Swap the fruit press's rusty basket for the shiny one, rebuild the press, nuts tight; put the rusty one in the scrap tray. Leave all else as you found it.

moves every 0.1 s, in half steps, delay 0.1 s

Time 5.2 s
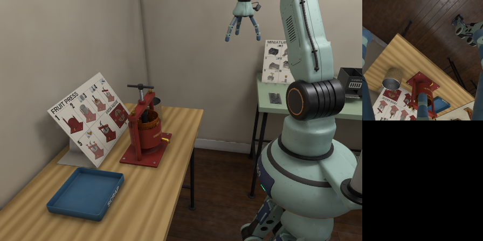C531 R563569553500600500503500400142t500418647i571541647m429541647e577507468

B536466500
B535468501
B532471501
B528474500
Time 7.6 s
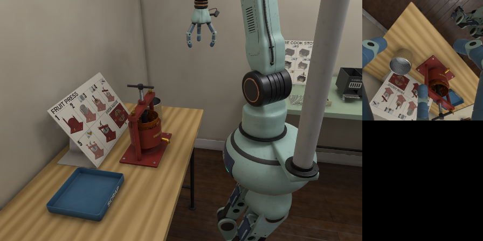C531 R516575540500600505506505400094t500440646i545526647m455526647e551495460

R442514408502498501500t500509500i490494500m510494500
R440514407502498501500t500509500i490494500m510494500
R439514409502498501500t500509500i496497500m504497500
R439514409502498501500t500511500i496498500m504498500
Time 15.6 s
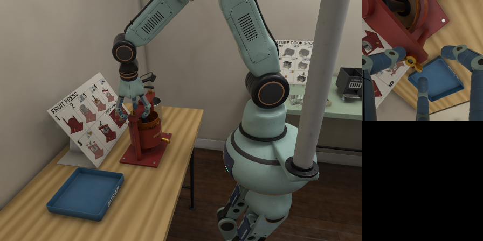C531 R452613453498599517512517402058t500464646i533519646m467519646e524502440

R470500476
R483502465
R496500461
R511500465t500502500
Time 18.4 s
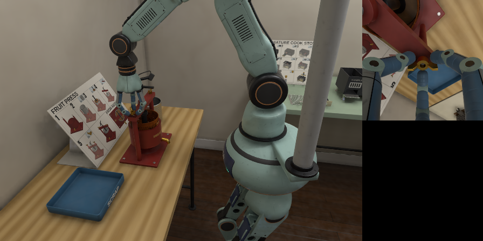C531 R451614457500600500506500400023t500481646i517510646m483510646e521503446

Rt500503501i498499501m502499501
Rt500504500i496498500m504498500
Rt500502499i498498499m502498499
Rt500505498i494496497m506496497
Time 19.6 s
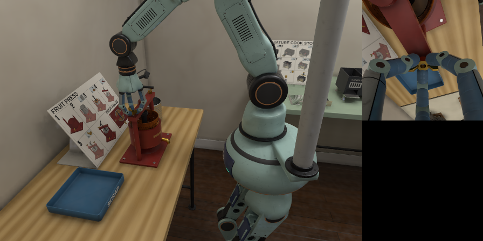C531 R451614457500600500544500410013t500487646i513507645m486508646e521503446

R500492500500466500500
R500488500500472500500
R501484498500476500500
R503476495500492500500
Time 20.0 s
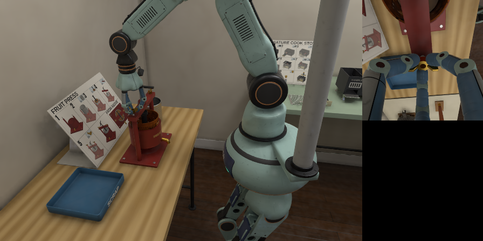C531 R451612457500600500568500427013t500487645i513507645m486508646e522503445

R504472489500508500500
R510478474500518500500
R516492459500524500500
R519510449498530499500
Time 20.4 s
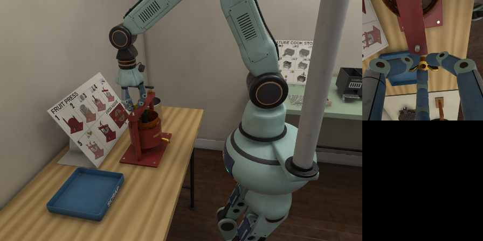C531 R453608452500600500559501419013t500487645i513507645m486508646e526500443

R520526444498536499500
R519538446500538500500m511495494
R518548451500536500500
R517554457498536499500
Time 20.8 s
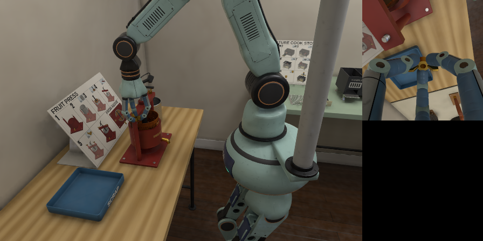C531 R457616440500600500535501406013t500487645i513507645m486508646e526501440

R516558463498536499500
R513560468500536500500
R511562472500538500500
R509564475499536502500
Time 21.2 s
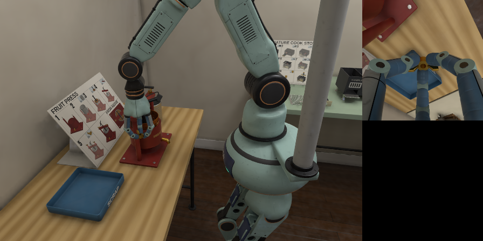C531 R460629432501600500507500400013t500487645i513507645m487508646e519504437

R508566477499536502500
R511566476498536499500
R508564477500536500500
R508566477500536500500i490498496m510495495
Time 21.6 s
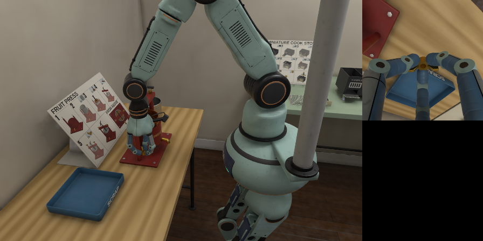C531 R462644427500600500479500402013t500487645i513507645m487508646e510510434

R510566478499536502500
R510566478499538502500
R510564478500536500500
R508566477500536500500
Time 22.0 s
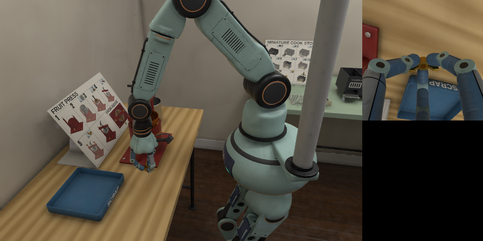C531 R464657423500600500455500410013t500487645i513508646m486508646e503516431

R506564481499534502500
R504550489499526502500
R505538496500520500500
R504532497500512500500
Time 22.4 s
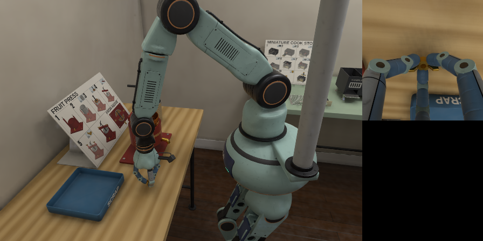C531 R465670419500600500435500424013t500487645i513508646m486508646e494527426

R501526498500508500500
R500514500
R500504500
hold
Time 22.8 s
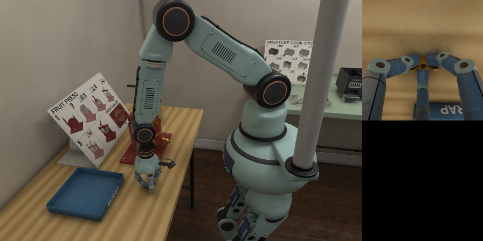C531 R465674419500600500432500427013t500487645i513508646m486508646e492530426

hold
Rt500503499i495498498m505498498
Rt500499500i500499500m501500500
Rt500498500i502501500m498501500
Rt500496500i504503500m496502500
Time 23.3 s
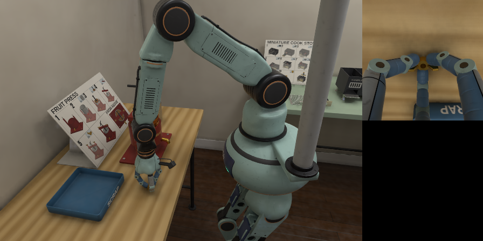C531 R465674419500600500432500426015t500486646i513507646m486508646e492529426

Rt500494500i505504500m494503500
Rt500492501i506504501m494504501
Rt500492501i506504501m494504501
Rt500493501i505503501m495503501
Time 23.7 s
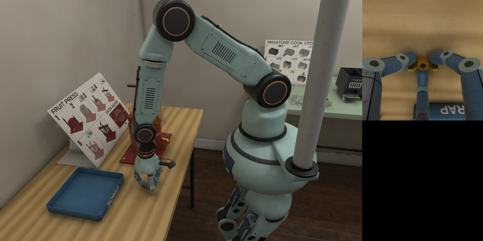C531 R465674419500600500432500426028t500478646i519511646m480512646e492529426

R500488500i504503501m496502501
R499464502i503501501
R497434505498508499500t500497500i503501500m497501500
R497412514498522499500t500494500i505503500m495503500
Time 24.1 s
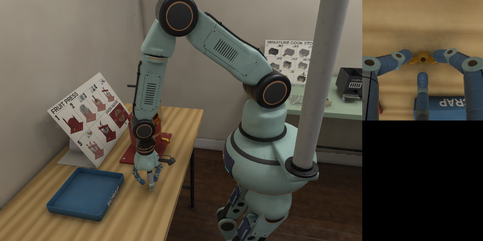C531 R465668419500600500432500427037t500473647i522513647m477513647e494527426

R496402523497530496500t500491500i509505500m492505500
R494400531497532496500t500491500i509505500m492505500
R492400535497534496500
R493400537498534495500
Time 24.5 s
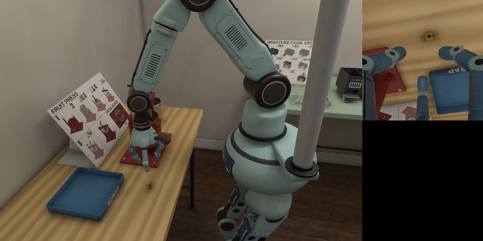C531 R464647425501600498417500444056t500464647i531518647m469518647e507513432

R493400537498534495500
R491400536500534496500
R492402539500534496500
R492408543498534495500
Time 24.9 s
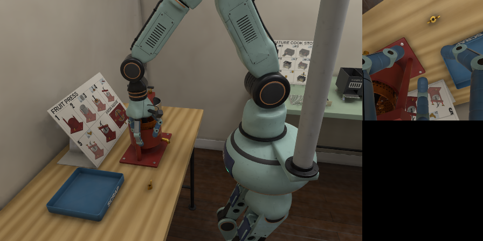C531 R463624433503600496405502468060t500462646i533519647m467519647e521503438

R489414553498532495500
R487422568501532494500
R487428577501534494500
R486430579501534494500
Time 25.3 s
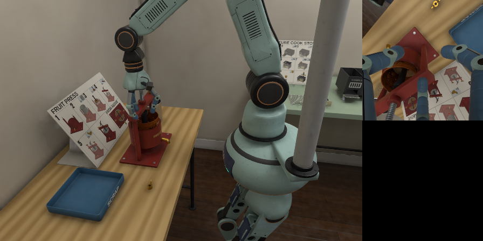C531 R461606446506600494400505492060t500462646i533519647m467519647e530499442

R486432579501532494500
R486438579501532494500
R484454583501532494500
R483474587501530494500
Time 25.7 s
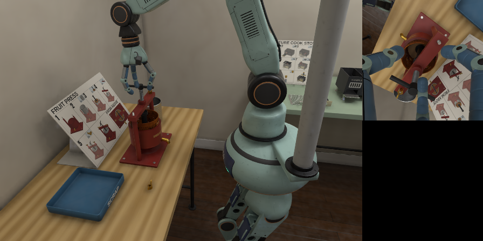C531 R458591463508599492402509518060t500462646i533519647m467519647e531499447

R485492592501528494500
R483502600503530495500
R483510605503532495500
R482516602503534495500
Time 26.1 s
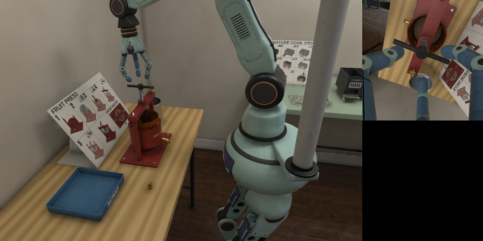C531 R454589484510599490409513540060t500462646i533519647m467519647e524503455

R484526599503534495500
R486540591503530495500
R488542576503526495500
R489534556502520497500
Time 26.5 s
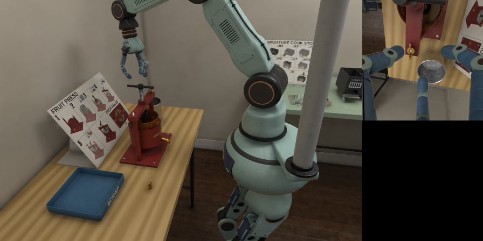C531 R451596505513599488423517561060t500462646i533519647m467519647e515512467

R495520534501512498500
R499508513
R500502500
hold
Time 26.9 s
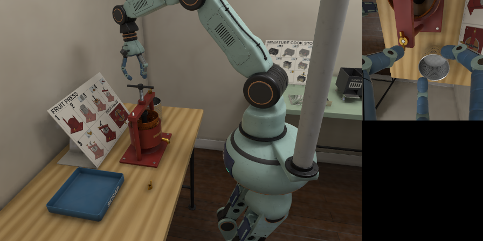C531 R450599512513598488428518567060t500462646i533519647m467519647e511517473

hold
R499526497
R497550496
R497556496
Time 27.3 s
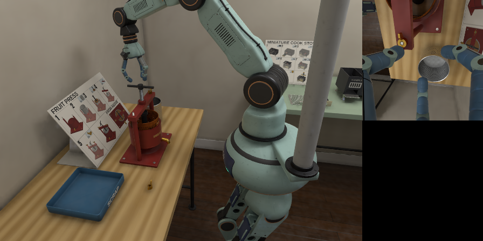C531 R450605511513598488427518567060t500462646i533519647m467519647e510518473

R499550497
R499538497
R502526497
R508514486502500501500
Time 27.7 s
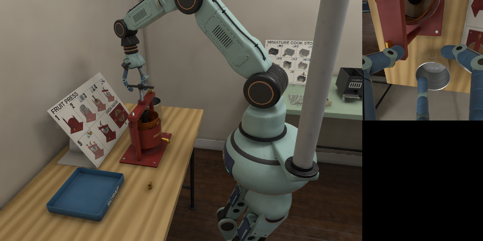C531 R450613510513598488427518566060t500462646i533519647m467519647e508520474

R515504474
R527498476
R538498489
R539498508
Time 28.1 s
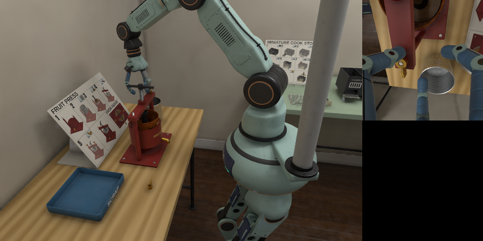C531 R455614506513599489427517567058t500464646i533519647m467519647e512515471

R533498523t500497501
R520500534
R507500541t500497501
R488500537t500499500
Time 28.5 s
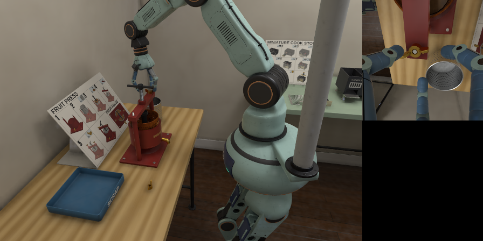C531 R460614511513599488428517567061t500461647i533519647m467519647e514514472

R475500532
R465500517t500503499
R460500503t500505499
R462500486t500506499
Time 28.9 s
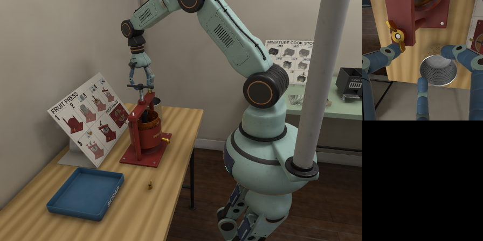C531 R453614517513598488427517567062t500458647i533519647m467519647e509520477

R470500472t500506499
R485500462
R500500459
R518500464
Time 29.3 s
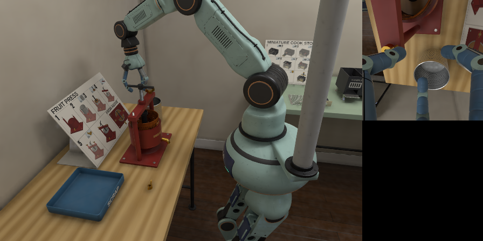C531 R449614510513599489427517566057t500466646i533519647m467519647e508519473

R531500474t500498500
R538498489t500496501
R539498504t500495501
R534498521t500494501
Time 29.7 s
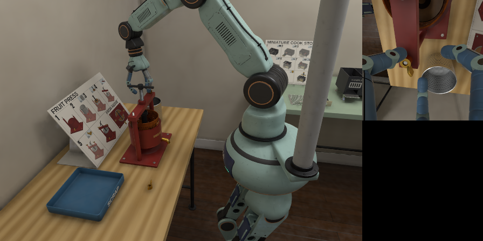C531 R456614506513599489427517567057t500466646i533519647m467519647e512515471

R523500533t500495501
R508500539
R493500537
R478500531
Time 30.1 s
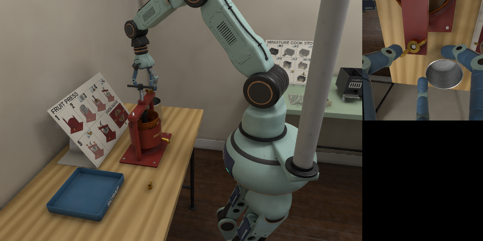C531 R459614513513599488428517567062t500459647i533519647m467519647e514515473

R468500521t500502500
R460500505t500504499
R460500489t500505499
R469500474t500506499
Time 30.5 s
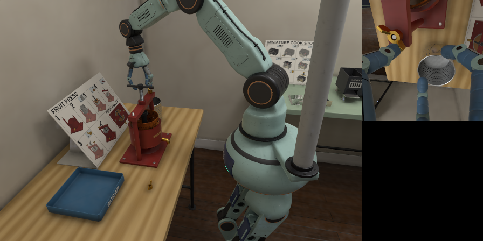C531 R452613516513598489427517566063t500458647i533519647m467519647e510520477

R482500462t500505499
R497500460t500503500
R514500462
R527500472t500498501
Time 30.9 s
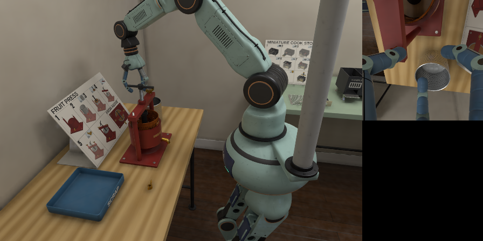C531 R450614508513599489427517566057t500467646i533519647m467519647e509518472

R537498484
R539498504t500495501
R538500519t500494501
R525500530t500494501
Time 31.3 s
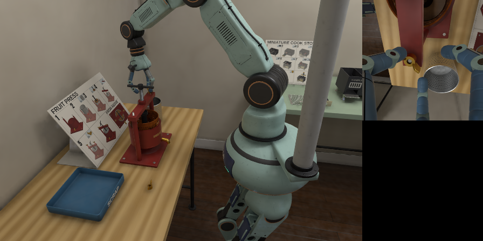C531 R457613507513599489427517567058t500465646i533519647m467519647e513514471

R511500538
R495500538t500498500
R480500535
R468500524t500502499
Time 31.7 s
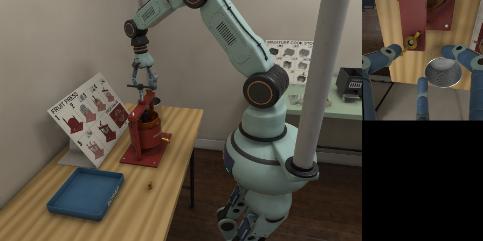C531 R458613515513598488428517567063t500458647i533519647m467519647e514516474

R461500508t500504499
R460500489t500506499
R467500477t500506499
R480500466t500506499
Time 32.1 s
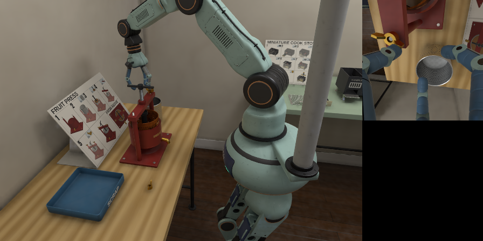C531 R451613516513598489427517566061t500460647i533519647m467519647e509521476

R494500458
R511500460
R526500469t500498501
R537498484t500497501
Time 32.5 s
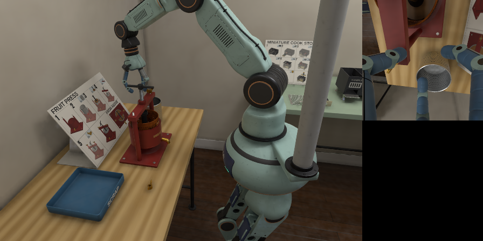C531 R451613508513599489427517566057t500467645i533519647m467519647e509518472

R539498499t500495502
R537498516t500495501
R527500529t500495501
R514500537t500496501
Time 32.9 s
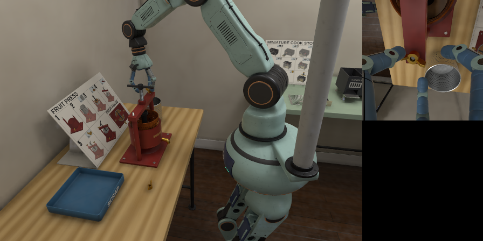C531 R459613509513599489427517567060t500462647i533519647m467519647e514514472

R498500540
R481500533
R469500526t500502499
R462500511
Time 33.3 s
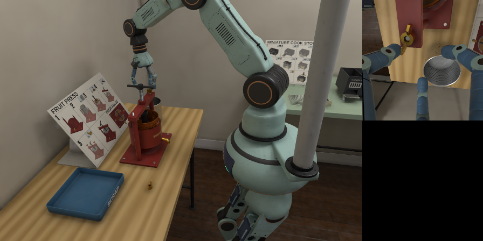C531 R456613516513598488428517567063t500457648i533519647m467519647e512518476

R460500494t500505499
R466500479t500506499
R476502466t500506499
R493500459
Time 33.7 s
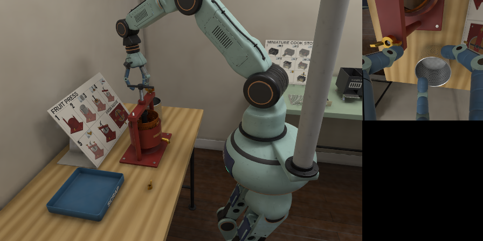C531 R450613514513598489427517566060t500462647i533519647m467519647e508521476

R509498459
R525498468
R534500480t500497500
R537500500t500495501
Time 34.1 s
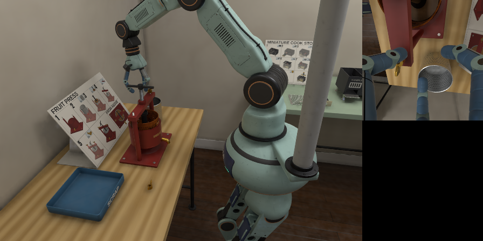C531 R453613507513599489427517567057t500466646i533519647m467519647e510517472

R531498515
R518498512
hold
hold
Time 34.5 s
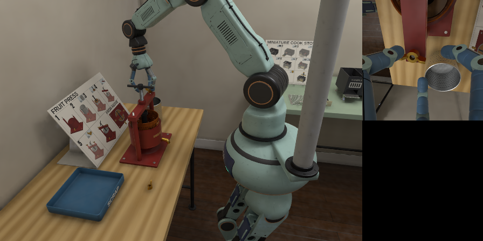C531 R458613508513599489427517567060t500462647i533519647m467519647e514514471

hold
R508502493505500507500t500512500i490494500m510494500
R516504488513502514500
R519504483516502516500t500512500i489494500m511494500
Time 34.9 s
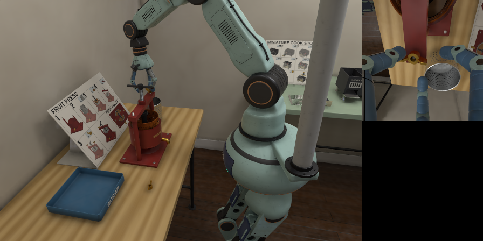C531 R459613507509599491427513567049t500468647i529516647m471517647e515513470

R516504484515500515500t500503500i498499500m502499500
R509502491509500509500t500505499i494497498m506497498
R504500497503500504500t500505500i496498500m504497500
hold
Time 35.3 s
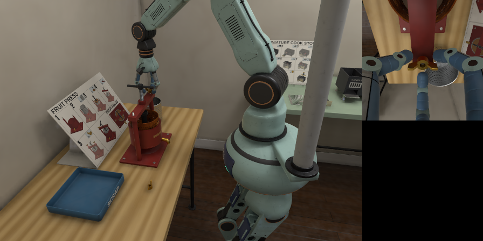C531 R462614505500600500427500568032t500477646i521512646m479512646e522506464

Rt500504501i493496501m507496501
Rt500505500i496498500m504498500
Rt500505500i495497500m505497500
Rt500503498i496498498m504498498
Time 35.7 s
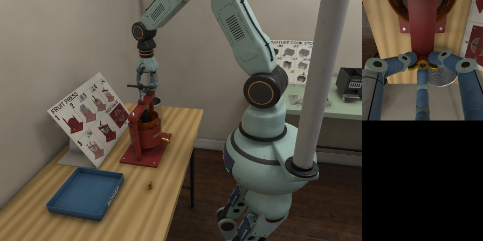C531 R462614505500600500427500568018t500484647i515509647m485509647e522506464

Rt500505497i492496496m508495496
Rt500508496i489494494m511493494
R500500500500494500500
R500500500500462500500i491496496
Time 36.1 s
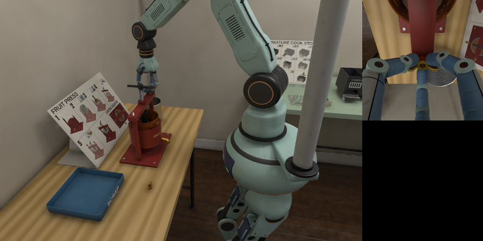C531 R462614505500600500426500567013t500486645i513507645m486507646e522506464

R500498500500432500500m511494495
R500496500500440500500
R500492500500460500500
R500488500500470500500
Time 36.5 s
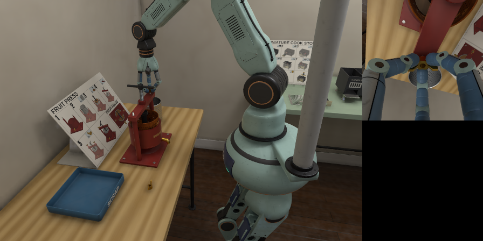C531 R462613505500600500405500531013t500486645i513507646m486507646e523506464

R499484502500476500500
R503476506500486500500
R508470514500498500500
R518480529500504500500
